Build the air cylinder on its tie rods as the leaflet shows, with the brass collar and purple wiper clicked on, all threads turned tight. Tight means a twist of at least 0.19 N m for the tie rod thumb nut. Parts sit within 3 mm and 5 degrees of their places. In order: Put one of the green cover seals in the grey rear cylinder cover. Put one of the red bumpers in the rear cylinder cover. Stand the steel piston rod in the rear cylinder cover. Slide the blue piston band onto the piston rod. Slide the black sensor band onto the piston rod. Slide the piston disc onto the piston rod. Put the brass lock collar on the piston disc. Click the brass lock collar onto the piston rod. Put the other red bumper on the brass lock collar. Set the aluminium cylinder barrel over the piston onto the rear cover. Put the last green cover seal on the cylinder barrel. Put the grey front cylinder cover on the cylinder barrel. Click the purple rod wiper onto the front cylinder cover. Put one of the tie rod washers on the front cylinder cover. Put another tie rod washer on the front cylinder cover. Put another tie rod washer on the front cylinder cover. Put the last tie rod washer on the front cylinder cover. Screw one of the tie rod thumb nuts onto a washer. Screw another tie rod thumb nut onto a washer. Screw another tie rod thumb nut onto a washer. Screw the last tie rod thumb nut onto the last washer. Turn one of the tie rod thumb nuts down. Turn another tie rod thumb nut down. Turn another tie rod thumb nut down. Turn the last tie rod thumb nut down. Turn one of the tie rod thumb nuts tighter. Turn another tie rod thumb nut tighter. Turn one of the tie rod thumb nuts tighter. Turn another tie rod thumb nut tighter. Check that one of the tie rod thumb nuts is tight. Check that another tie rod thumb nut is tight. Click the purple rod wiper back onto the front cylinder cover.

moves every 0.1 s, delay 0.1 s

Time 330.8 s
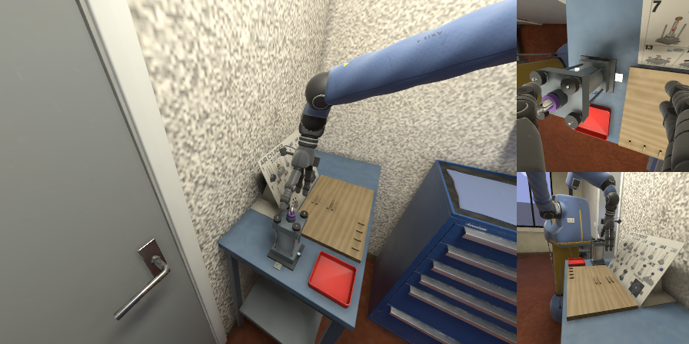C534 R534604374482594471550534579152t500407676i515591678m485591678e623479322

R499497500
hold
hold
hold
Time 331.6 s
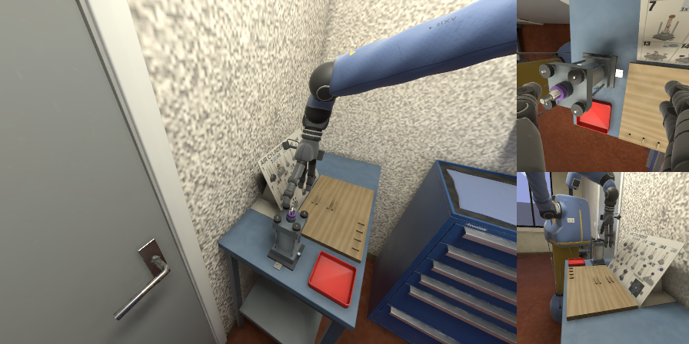C534 R539598372482594472551534579152t500408676i515591678m485591678e627475317

R524504468
R518518469
R508523477
R501520486
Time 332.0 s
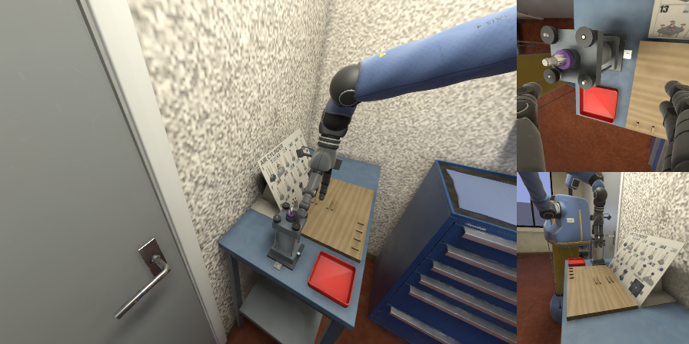C534 R547603361482594472551534579152t500408676i515591678m485591678e637478311

R498511493
hold
hold
hold
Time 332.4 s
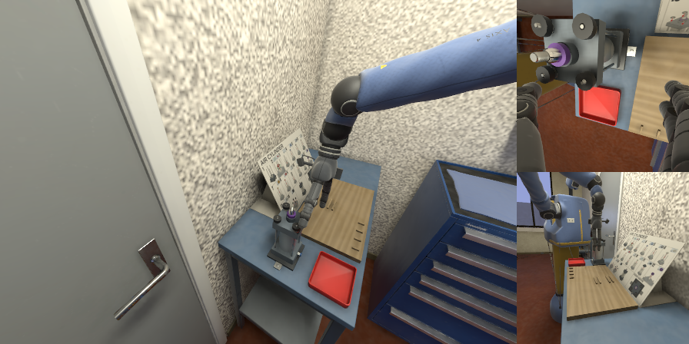C534 R547606359482594471550534579152t500408676i515591678m485591678e638479312

hold
hold
R499499500
R499499500
hold
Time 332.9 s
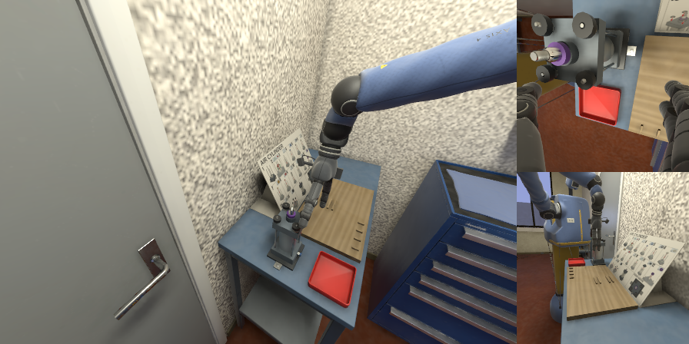C534 R547606359482594471550534579152t500408676i515591678m485591678e638479312

hold
R498503500
R498507501
R498509501
R497508500e498504505
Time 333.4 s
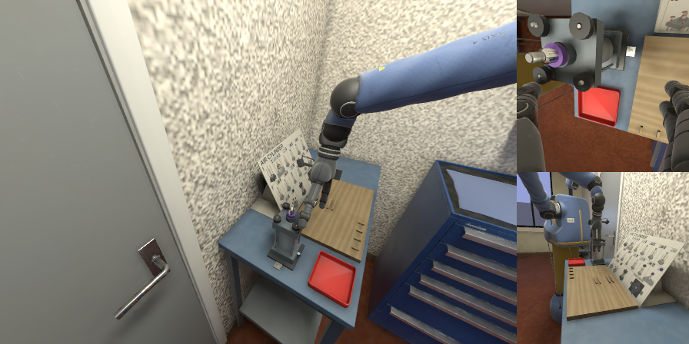C534 R547608360482594471550534579152t500408676i515591678m485591678e637480313

R493504496
R488502493t500503501
R484502494
R484501499t500505502
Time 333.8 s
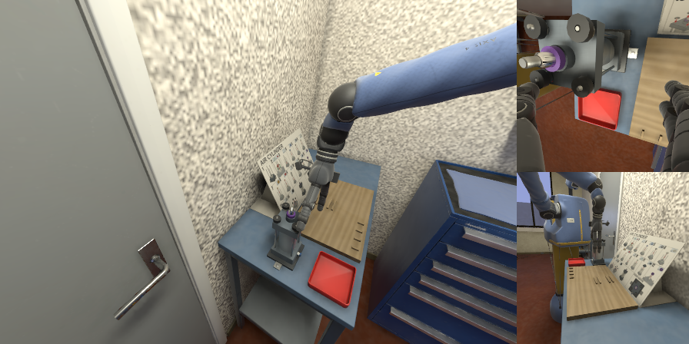C534 R544610358481594470550535579152t500405675i515591678m485591678e636481315

R486501506
R489500511t500506503
R494500513t500507503
R500500513t500508504
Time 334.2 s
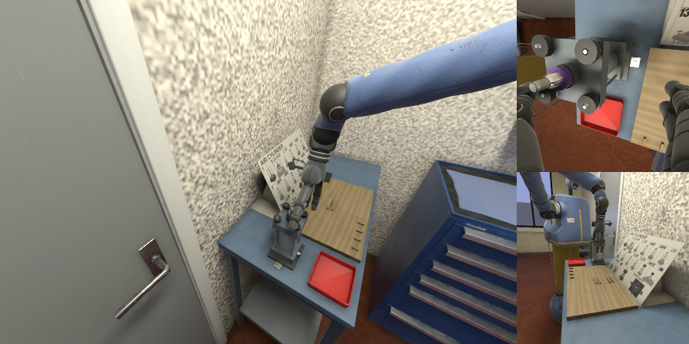C534 R539610361482594470550535579152t500404675i515591678m485591678e632482319

R506500511t500509504
R509500508t500510504
R512501503
R513501499t500511504
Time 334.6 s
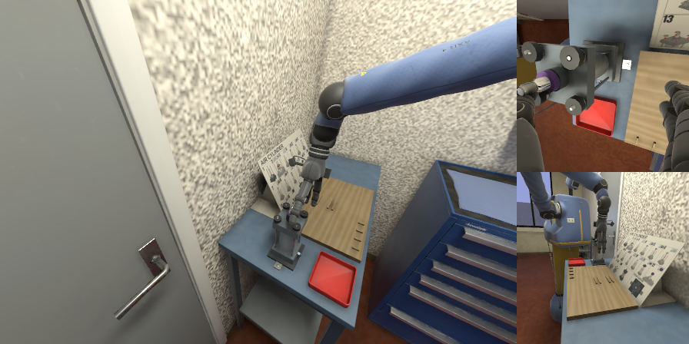C534 R542610365481594470550535579152t500405675i515591678m485591678e632482319

R512501493t500510504
R509501489t500510504
R504501485
R498502483t500506503e503497495
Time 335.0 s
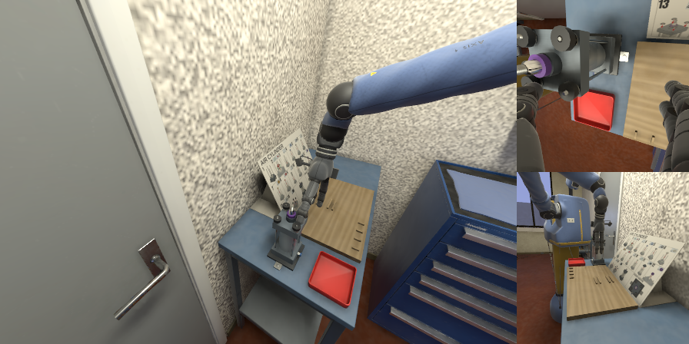C534 R547610363480593470551536578152t500412678i515591678m485591678e637482315

R491502484t500502501
R485503487
R481504492t500497499
R479504499t500496499
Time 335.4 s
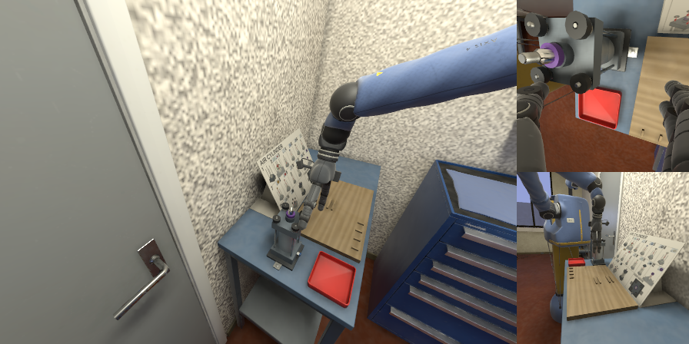C534 R544610359480593469548537579152t500412678i515591678m485591678e635482315

R482503506
R488502510
R496501512
R502500512t500507503
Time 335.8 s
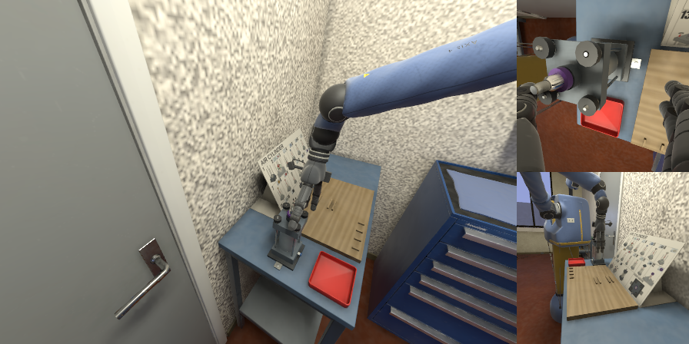C534 R539610361481593470549536579152t500405675i515591678m485591678e632482319

R507500511
R510500508t500509503
R512500504
R513501499t500510504
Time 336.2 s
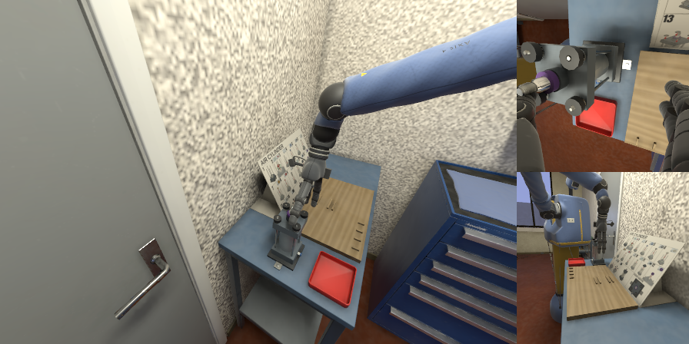C534 R542610366481594470551535579152t500405675i515591678m485591678e633482318

R511501493
R508501488t500508503
R504501485t500507503
R498502483t500505502
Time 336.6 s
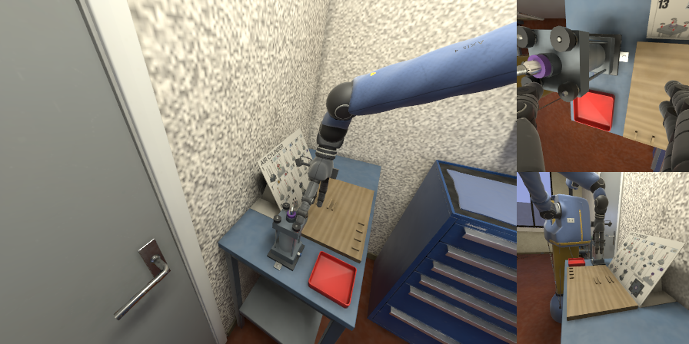C534 R546610364480593470551536578152t500410677i515591678m485591678e636482315

R491502484t500502501e499498498
R486503487t500499500e495498502
R481503493e492499506
R479503500t500498499e489500509
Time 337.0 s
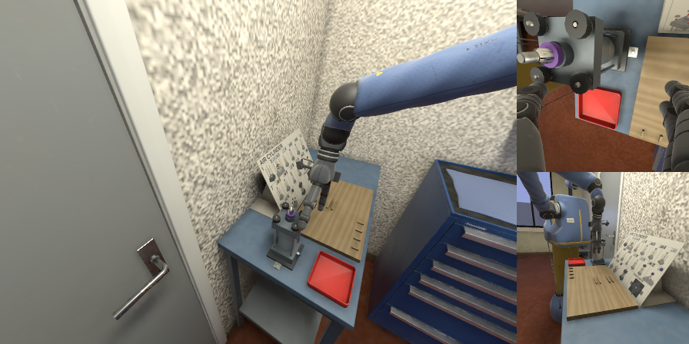C534 R544610358480593469548537579152t500410678i515591678m485591678e635482315

R483502506
R489502510
R496501513
R502500513t500506503
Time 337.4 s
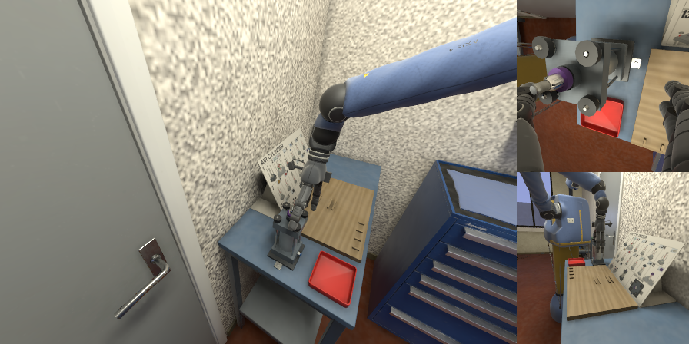C534 R539610361481594470549535579152t500405675i515591678m485591678e632482319

R506500511t500507503
R509500508t500509504
R512500504
R513501499t500510504
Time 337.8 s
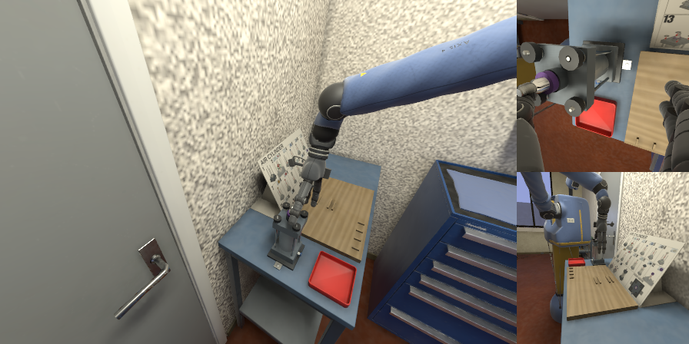C534 R542610365481594470550535579152t500404675i515591678m485591678e632482319

R512501493t500510504
R509501488t500510504
R504501485
R498502484t500508504
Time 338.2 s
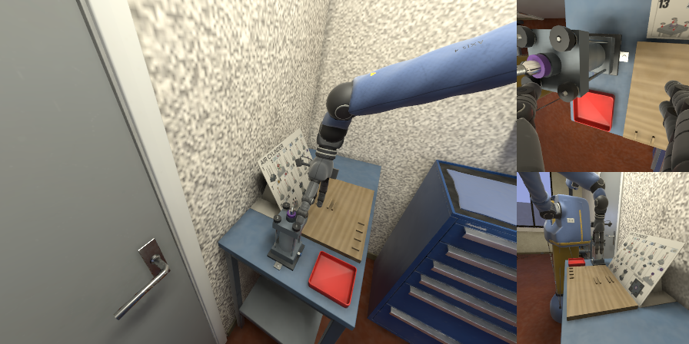C534 R547610363480593470551536578152t500408677i515591678m485591678e637482315

R492502485
R486502488
R482503494t500505502
R482503500t500505502e489498508
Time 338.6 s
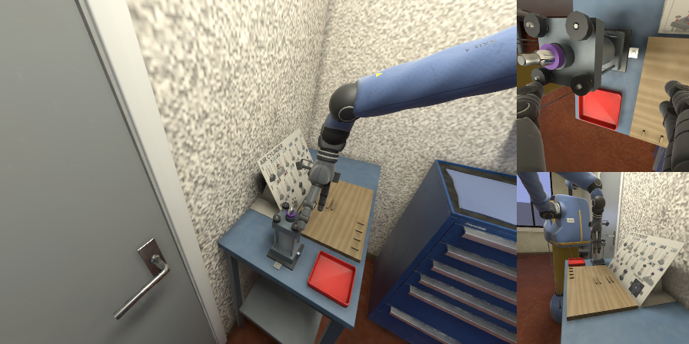C534 R544610358480593469549537579152t500409678i515591678m485591678e636482316

R485503506t500506502e488498508
R489502510
R495502512
R501501513
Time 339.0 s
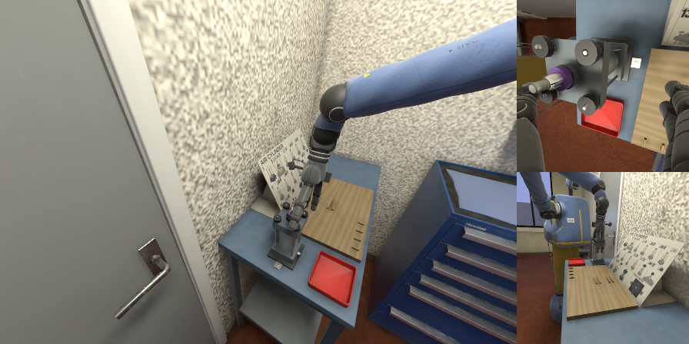C534 R539610361481593469549536579152t500407676i515591678m485591678e632482319

R506501511t500509503
R510501508
R512501504t500510504
R513501499t500510504
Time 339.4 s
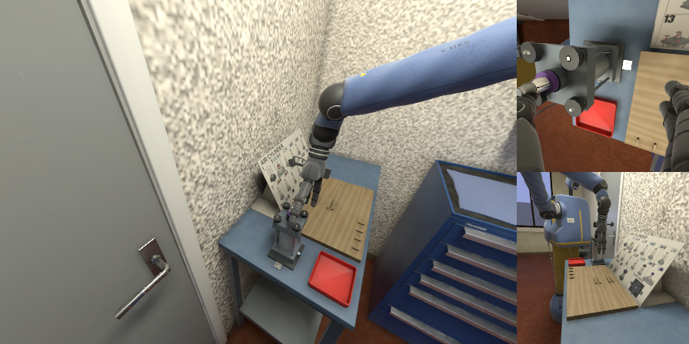C534 R542610366481594470550535579152t500407676i515591678m485591678e633482318

R511501493
R509501488
R504501484
R498502482t500503501
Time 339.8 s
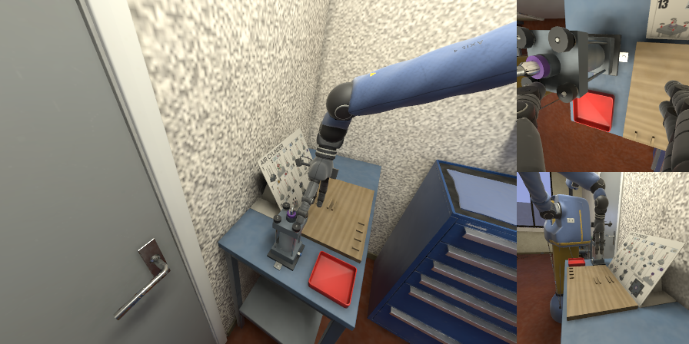C534 R547610363480593470551536578152t500413679i515591678m485591678e637482314

R491503484t500501500
R486503487t500498499
R481504492t500496499
R480504498t500496499
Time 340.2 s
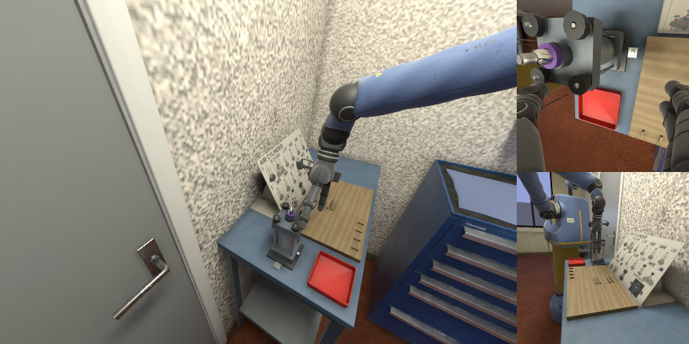C534 R545610359480593469549537579152t500414678i515591678m485591678e637482314

R487502501
hold
hold
hold
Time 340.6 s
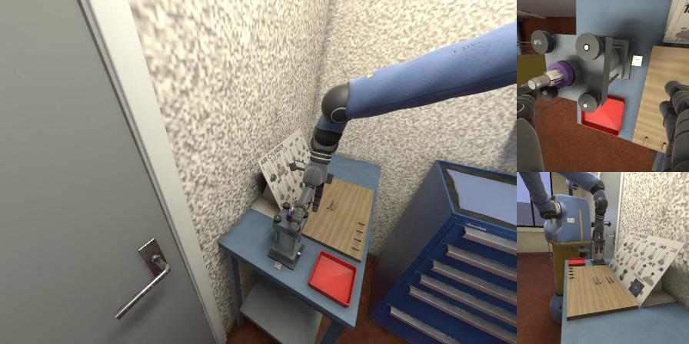C534 R541611359481593470550536579152t500405675i515591678m485591678e635482317

R495501504t500505502
R492501509t500506503e490499507
R494500513t500507503e490498507
R500500513t500508504e494500504
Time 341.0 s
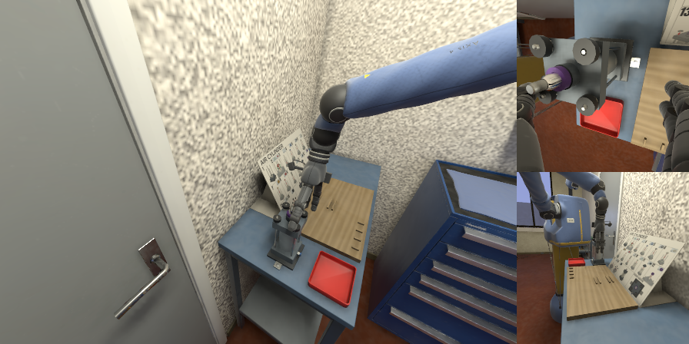C534 R539611361481594470550535579152t500404675i515591678m485591678e633482318

R506500511t500508504e499501501
R510500508t500509504e502501499
R513500505t500511505e505500497
R513501499t500511504e507500495
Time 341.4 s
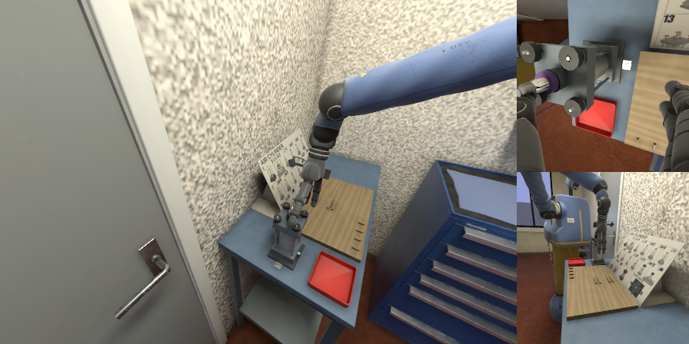C534 R542611366481594471550535579152t500405676i515591678m485591678e633482318

R511501493t500511504e508500493
R509501488t500511504e508499493
R504501485e507499494
R499501482t500503501e505498495
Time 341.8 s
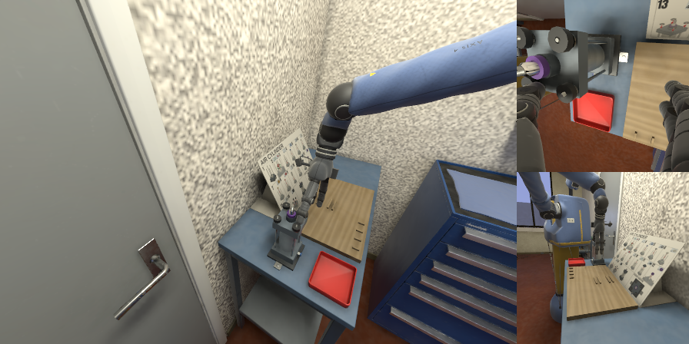C534 R547610363480593470551536578152t500414679i515591678m485591678e636482315

R496494484t500501500
R494488487t500496498
R494488493t500493497
R497493498t500493498
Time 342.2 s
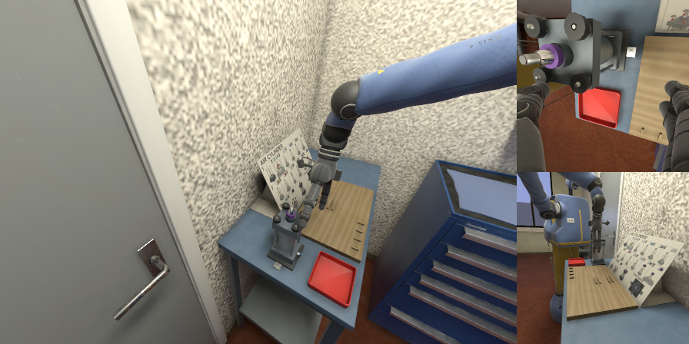C534 R546608359481593470551536578152t500416679i515591678m485591678e637480312

Rt500494498
hold
hold
hold
